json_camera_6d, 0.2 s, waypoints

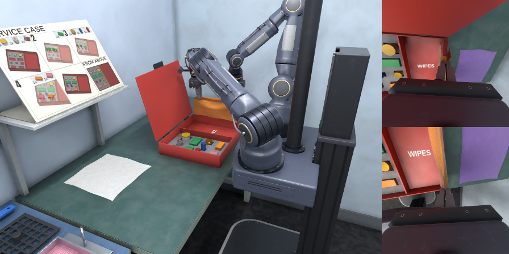R 224 -132 1402, 11 80 58, 41 -57 71, 3. L 45 -164 1480, 11 80 58, 41 -57 71, 3. Base. Camera 657, -3 -91 -42
{"right": {"position": [0.224, -0.132, 1.402], "rotation": [-0.903, -0.162, 0.397, 0.414, -0.571, 0.708], "gripper": 0.003}, "left": {"position": [0.045, -0.164, 1.480], "rotation": [-0.903, -0.161, 0.399, 0.415, -0.572, 0.708], "gripper": 0.003}, "base": [0.000, 0.000, 0.000]}

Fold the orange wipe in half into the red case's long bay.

{"right": {"position": [0.224, -0.116, 1.410], "rotation": [-0.903, -0.162, 0.397, 0.413, -0.578, 0.704], "gripper": 0.005}, "left": {"position": [0.045, -0.149, 1.489], "rotation": [-0.902, -0.165, 0.398, 0.416, -0.573, 0.706], "gripper": 0.002}, "base": [0.000, 0.000, 0.000]}
